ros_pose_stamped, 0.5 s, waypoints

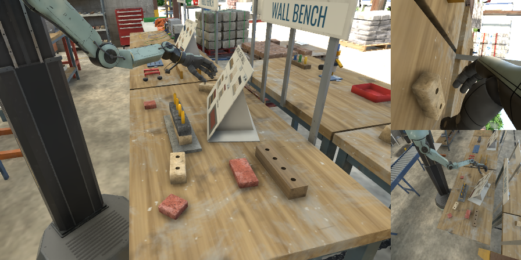R 235 727 937, 79 14 -60, -17 99 0, 68, tips 20 12 148, 28 100 150, 5 99 150, -17 100 145. Base. Camera 1064 -307 1359, -59 65 -49, 75 66 -4
pose: {position: {x: 0.2354, y: 0.7265, z: 0.9367}, orientation: {x: -0.075, y: 0.892, z: 0.040, w: 0.444}}
gripper: {position: 0.0681}
thumb: {thumb_x: 0.0196, thumb_y: 0.0124, thumb_z: 0.1482}
index: {index_x: 0.0276, index_y: 0.0998, index_z: 0.1502}
middle: {middle_x: 0.0047, middle_y: 0.0994, middle_z: 0.1498}
ring: {ring_x: -0.0166, ring_y: 0.1000, ring_z: 0.1452}
base: {forward: 0.0000, left: 0.0000, turn_left: 0.000}

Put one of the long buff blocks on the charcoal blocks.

pose: {position: {x: 0.2389, y: 0.7263, z: 0.8948}, orientation: {x: -0.071, y: 0.892, z: 0.036, w: 0.444}}
gripper: {position: 0.0608}
thumb: {thumb_x: 0.0196, thumb_y: 0.0173, thumb_z: 0.1489}
index: {index_x: 0.0275, index_y: 0.0981, index_z: 0.1502}
middle: {middle_x: 0.0053, middle_y: 0.0978, middle_z: 0.1498}
ring: {ring_x: -0.0166, ring_y: 0.0953, ring_z: 0.1452}
base: {forward: 0.0000, left: 0.0000, turn_left: 0.001}
